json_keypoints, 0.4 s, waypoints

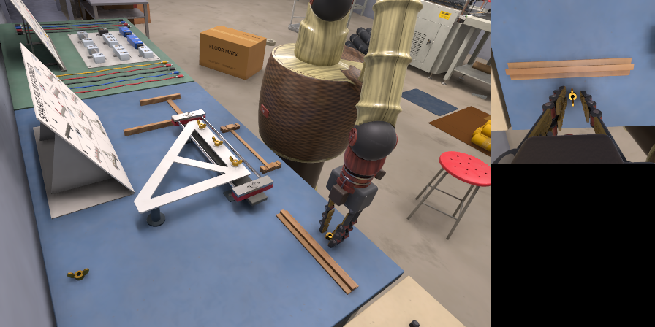R 261 534 21, 0 0 -100, 19 -98 0, 31. Base. Camera 702 879 605, -36 -69 -63, -92 38 11
{"arm": {"points": [260.8, 533.6, 141.3, 256.2, 558.8, 21.3, 266.2, 508.8, 21.3]}, "base": [0.0, 0.0, 0.000]}

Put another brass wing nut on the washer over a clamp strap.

{"arm": {"points": [260.7, 533.5, 141.1, 258.3, 547.5, 21.1, 263.8, 519.6, 21.1]}, "base": [0.1, 0.5, 0.000]}
